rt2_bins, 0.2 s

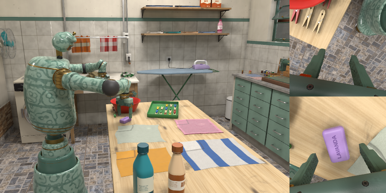R 437 -242 911, 0 0 -100, 50 -86 0, 84. L 403 168 988, 1 1 -100, -100 0 -1, 50. Base. Camera -81 -1698 1447, 40 88 -26, 91 -42 0

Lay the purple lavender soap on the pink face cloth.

0 129 128 126 127 128 128 61 128 128 128 128 128 128 140 128 128 128
